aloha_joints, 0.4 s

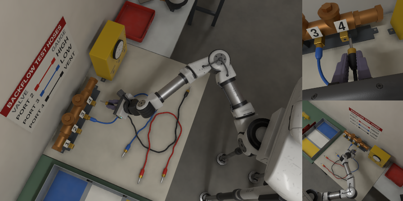R joints 44 105 -97 111 -132 59 81, 874 109 109, 80 8 -60, 10 -100 0, 16. Torso joints 620. Camera 527 421 1279, 15 -33 -93, -89 -46 3
[0.763, 1.831, -1.694, 1.938, -2.310, 1.023, 1.414, 0.15, 0.620]

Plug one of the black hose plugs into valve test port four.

[0.716, 1.792, -1.724, 1.909, -2.359, 1.034, 1.438, 0.00, 0.620]
